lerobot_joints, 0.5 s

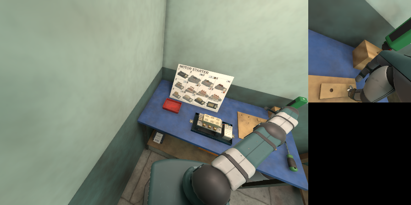R joints 55 83 28 30 -1, 538 -647 45, 1 -3 -100, 60 -80 3, 9, tips 15 30 124, 15 64 125, 6 44 74. Torso joints 659. Base. Camera 16 180 805, 62 6 -78, 9 -100 0
{"j1.pos": 54.6, "j2.pos": 83.2, "j3.pos": 28.4, "j4.pos": 29.6, "j5.pos": -1.4, "grip.pos": 10, "thumb_x.pos": 15.0, "thumb_y.pos": 29.6, "thumb_z.pos": 124.1, "index_x.pos": 15.4, "index_y.pos": 64.2, "index_z.pos": 125.2, "middle_x.pos": 6.4, "middle_y.pos": 43.5, "middle_z.pos": 74.2, "t1.pos": 659.2, "forward.pos": 0.0, "left.pos": 0.0, "turn_left.pos": 0.0}

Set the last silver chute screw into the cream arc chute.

{"j1.pos": 54.6, "j2.pos": 84.7, "j3.pos": 27.7, "j4.pos": 28.7, "j5.pos": -1.4, "grip.pos": 10, "thumb_x.pos": 14.9, "thumb_y.pos": 30.5, "thumb_z.pos": 124.1, "index_x.pos": 15.5, "index_y.pos": 64.5, "index_z.pos": 125.3, "middle_x.pos": 6.3, "middle_y.pos": 43.4, "middle_z.pos": 74.2, "t1.pos": 659.3, "forward.pos": 0.0, "left.pos": 0.0, "turn_left.pos": 0.0}
